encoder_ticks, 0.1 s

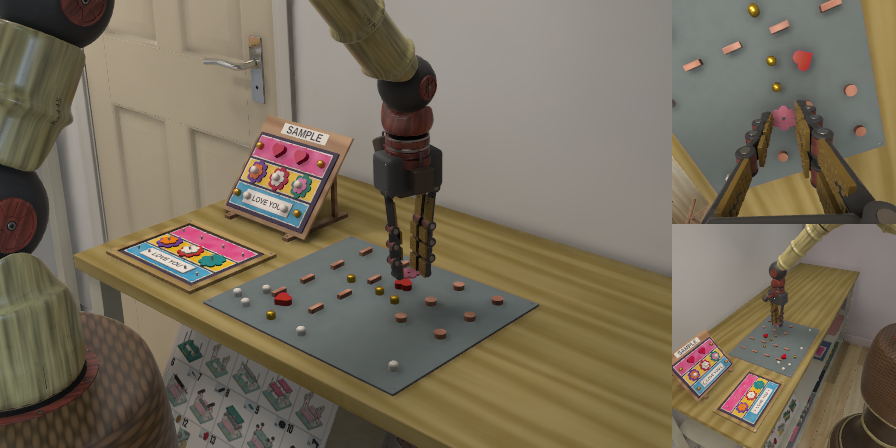R joints -26 30 29 79 0 41 108, 608 281 78, 1 0 -100, 99 14 1, 27. Torso joints 253. Base. Camera 83 -966 716, 29 87 -39, 95 -32 -3
1753,2387,2375,2948,2046,2520,3280,27,253,0,0,2048

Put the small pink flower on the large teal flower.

1699,2367,2381,2968,2052,2516,3300,26,253,0,0,2048
